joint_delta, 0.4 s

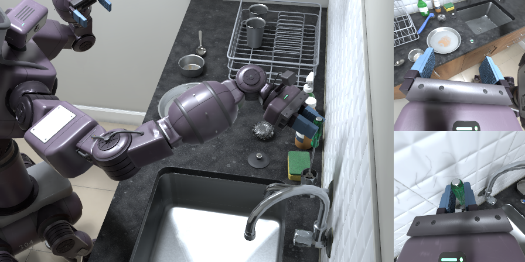R joints -1 105 45 71 -148 70 64, 617 -838 410, 31 -92 -26, -95 -31 -1, 21. L joints 79 28 0 143 -103 94 14, 491 35 316, 24 -90 -37, -97 -21 -11, 94. Torso joints 120. Camera -43 -1399 1210, 38 61 -69, 83 -56 -3

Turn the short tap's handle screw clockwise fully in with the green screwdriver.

R417630408393580588647480 L504499498499499500501500
